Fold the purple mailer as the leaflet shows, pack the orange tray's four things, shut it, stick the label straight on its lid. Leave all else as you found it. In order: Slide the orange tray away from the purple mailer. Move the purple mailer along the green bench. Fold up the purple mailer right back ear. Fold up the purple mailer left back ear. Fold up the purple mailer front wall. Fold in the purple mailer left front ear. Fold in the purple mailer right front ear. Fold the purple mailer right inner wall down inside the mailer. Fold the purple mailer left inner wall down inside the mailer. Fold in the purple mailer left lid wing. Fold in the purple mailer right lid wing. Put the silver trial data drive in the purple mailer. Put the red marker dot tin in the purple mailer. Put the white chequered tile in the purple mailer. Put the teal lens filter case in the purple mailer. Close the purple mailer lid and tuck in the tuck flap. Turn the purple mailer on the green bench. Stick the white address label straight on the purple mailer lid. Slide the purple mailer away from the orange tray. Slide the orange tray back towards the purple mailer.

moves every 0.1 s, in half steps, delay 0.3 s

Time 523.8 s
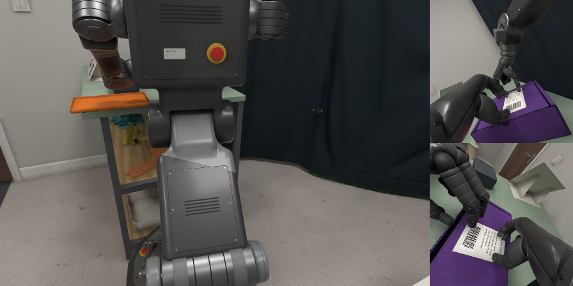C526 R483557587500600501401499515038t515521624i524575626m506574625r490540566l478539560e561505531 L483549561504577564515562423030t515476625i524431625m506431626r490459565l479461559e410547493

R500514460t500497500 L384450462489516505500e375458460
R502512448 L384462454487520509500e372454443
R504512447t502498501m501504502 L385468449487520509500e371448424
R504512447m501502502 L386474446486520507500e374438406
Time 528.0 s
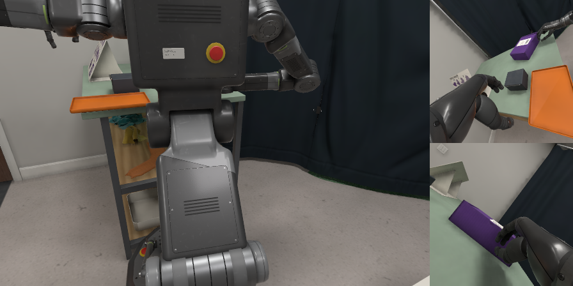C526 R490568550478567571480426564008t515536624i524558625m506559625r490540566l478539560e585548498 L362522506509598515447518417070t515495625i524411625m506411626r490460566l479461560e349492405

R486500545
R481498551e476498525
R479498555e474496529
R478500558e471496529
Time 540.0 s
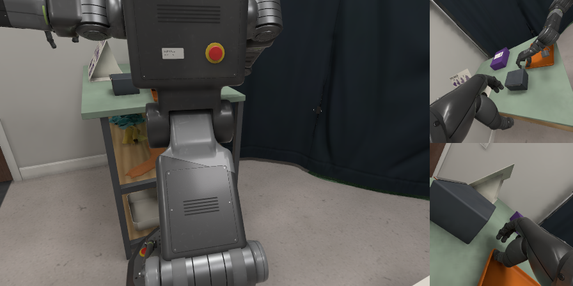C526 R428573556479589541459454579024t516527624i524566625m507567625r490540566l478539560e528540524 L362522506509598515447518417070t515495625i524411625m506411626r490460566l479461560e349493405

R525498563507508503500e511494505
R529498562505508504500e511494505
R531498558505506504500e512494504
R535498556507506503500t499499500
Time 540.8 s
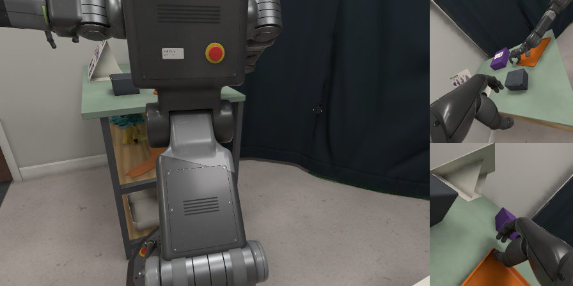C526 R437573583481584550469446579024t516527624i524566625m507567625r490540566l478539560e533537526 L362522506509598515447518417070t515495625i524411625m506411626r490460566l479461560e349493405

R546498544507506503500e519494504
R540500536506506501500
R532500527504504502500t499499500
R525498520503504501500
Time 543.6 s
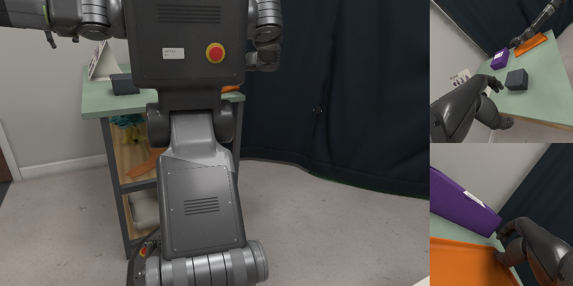C526 R486571620488574566487433573025t515526624i524566625m507567625r490540566l478539560e558534524 L362522506509598515447518417070t515495625i524411625m506411626r490460566l479461560e349493405

R511460385481478493500e583452481
R507484376480476492500e571464477
R503496374478476493500e560470475
R500504373478476493500e553474475
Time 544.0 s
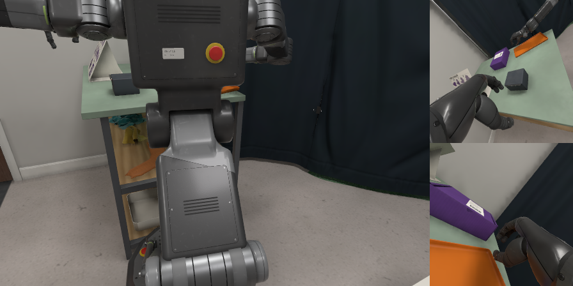C526 R487561606485579560479438576024t515527624i524566625m507567625r490540566l478539560e568528523 L362522506510598515447518417070t515495625i524411625m506411626r490460566l479461560e349493405

R500514383480476494500e544480476
R501526399481476493500
R502520437487484494500
hold
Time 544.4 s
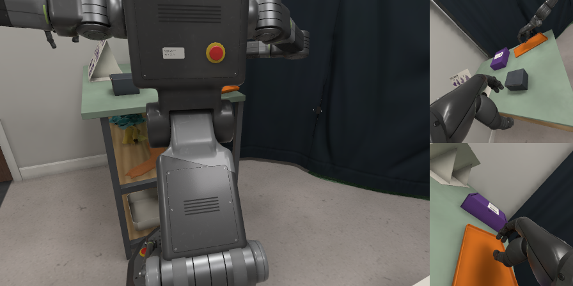C526 R487562576480588543461452579024t515527624i524566625m507567625r490540566l478539560e583521517 L362522506509598515447518417070t515495625i524411625m506411626r490460566l479461560e349492405

R501502497
R501500502498500501500
R502504499
R499522491
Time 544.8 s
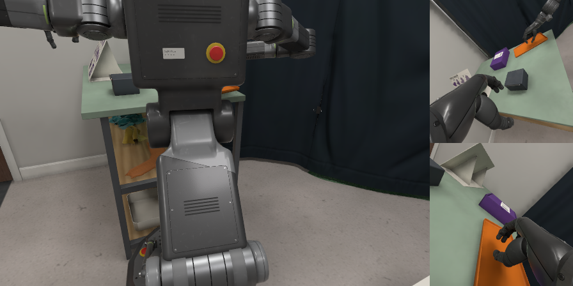C526 R487565568479591537454458578024t515527624i524566625m507567625r490540566l478539560e586520515 L362522506509598515447518417070t515495625i524411625m506411626r490460566l479461560e349493405

R496540486
R494540487
R493530490
R492516491
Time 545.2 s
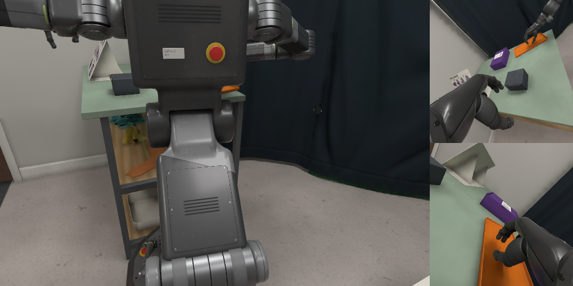C526 R487568567479591536455458579024t515527624i524566625m507567625r490540566l478539560e586521515 L362522506509598515447518417070t515495625i524411625m506411626r490460566l479461560e349493405

R485506488
R467500486e472508519
R449500488t501499500e455512527
R440500489e447518528
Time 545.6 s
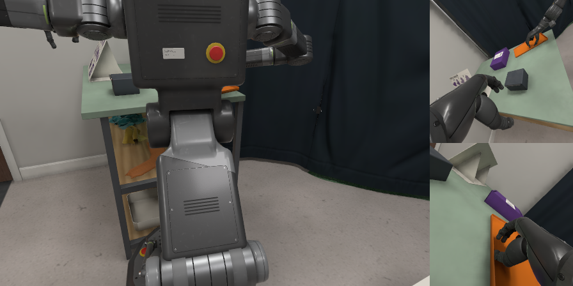C526 R484573564479591537455458578023t514528624i524566625m507567625r490540566l478539560e583526514 L362522506509598515447518417070t515495625i524411625m506411626r490460566l479461560e349493405

R440500489e443520523
R439498487e442518521
R444498487t501498500e446516519
R458500491
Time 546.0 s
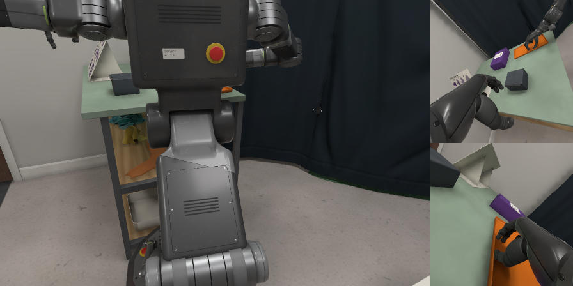C526 R474574562479591536455458579023t514528624i524566625m507567625r490540566l478539560e576529519 L362522506509598515447518417070t515495625i524411625m506411626r490460566l479461560e349493405

R476500497
R490498499
R500496500t501499501
R508480502
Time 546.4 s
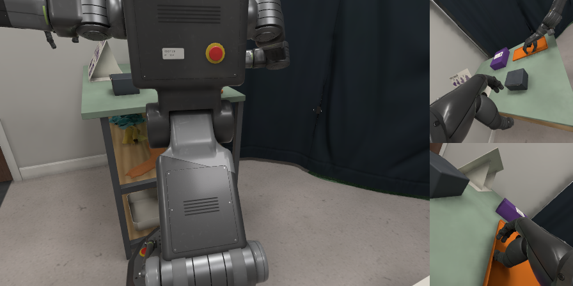C526 R463574560479591536455458579024t515527624i524566625m507567625r490540566l478539560e565532523 L362522506509598515447518417070t515495625i524411625m506411626r490460566l479461560e349493405

R515462505
R512470504t500501500
hold
hold
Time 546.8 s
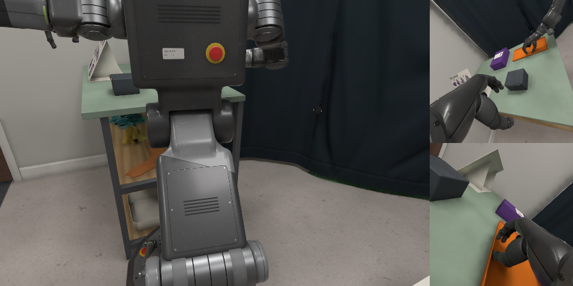C526 R463571560479591536455458579025t515526625i524566625m507567625r490540566l478539560e564532523 L362522506509598515447518417070t515495625i524411625m506411626r490460566l479461560e349493405

R501498502
R503490501t500498499i500503500m500502500
R517452501495500496500t500492499i500509500m500508500e512462511
R534412501488500493500t500487500i500514500m500513500e524430515
R550394503486500493500t500483500i500517500m500517500e539418508
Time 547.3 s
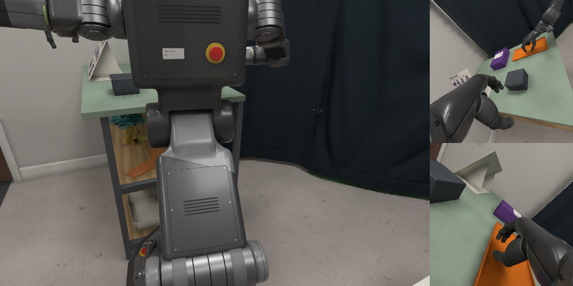C526 R464568560479591536455458579025t515527625i524566625m507567625r490540566l478539560e565530523 L362522506509598515447518417070t515495625i524411625m506411626r490460566l479461560e349493405

R563400504486500493500t500482500i500517500m500518500e550422496
R577408507486500493500t500484500i500515500m500515500e558426483
R584416507486500493500i500509500
R588420509486500493500
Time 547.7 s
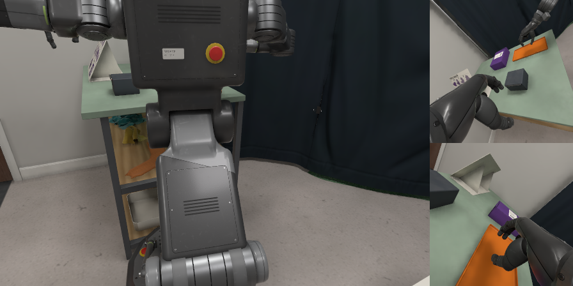C526 R470554561482594531453465581050t515515624i524580625m507579625r490540566l478539560e570518525 L362522506509598515447518417070t515495625i524411625m506411626r490460566l479461560e349493405

R588424509485500491500
R588424509486500490500
R583426510487500492500
R552454506491500497500
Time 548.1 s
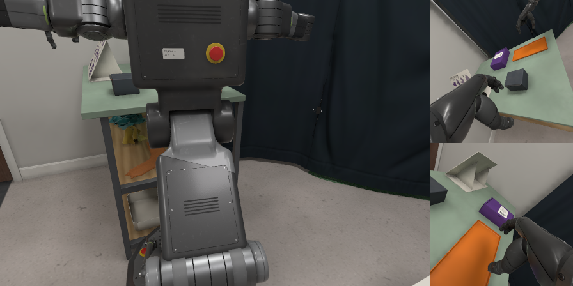C526 R487536562488597521452476584080t515499624i524594625m507594625r490540566l478539560e584504520 L362522506509598515447518417070t515495625i524411625m506411626r490460566l479461560e349493405

R518484502
R503500501
hold
hold
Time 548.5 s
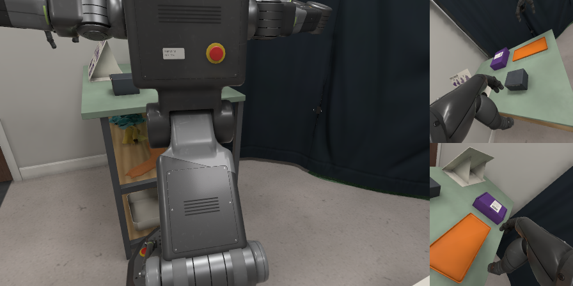C526 R503522563492599513451485586080t515499624i524594625m507594625r490540566l478539560e592497513 L362522506509598515447518417070t515495625i524411625m506411626r490460566l479461560e349493405

hold
hold
R503500501
hold
R501500502
R501500502
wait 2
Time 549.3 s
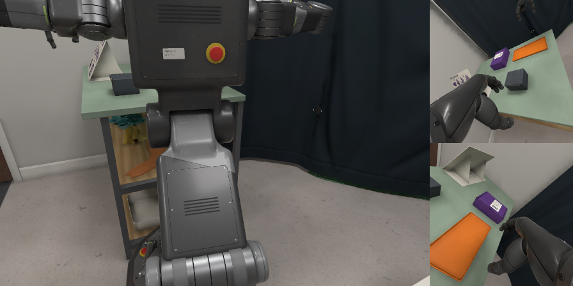C526 R503522563493599512451486586080t515499624i524594625m507594625r490540566l478539560e592497513 L362522506509598515447518417070t515495625i524411625m506411626r490460566l479461560e349493405

hold
hold
hold
hold
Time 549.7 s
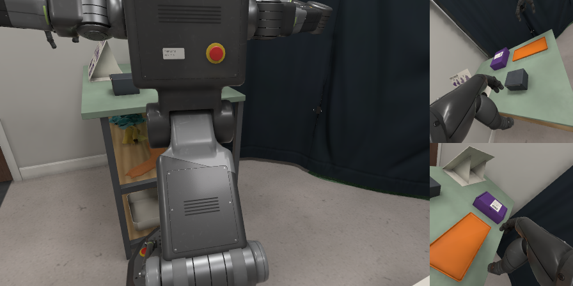C526 R503522564493599512451486586080t515499624i524594625m507594625r490540566l478539560e592497513 L362522506509598515447518417070t515495625i524411625m506411626r490460566l479461560e349493405

hold
hold
hold
hold
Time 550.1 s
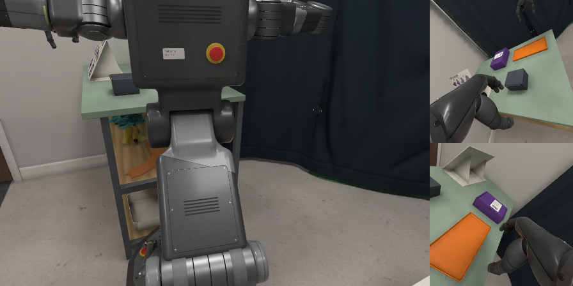C526 R503522564493599512451486586080t515499624i524594625m507594625r490540566l478539560e592497513 L362522506509598515447518417070t515495625i524411625m506411626r490460566l479461560e349493405

done
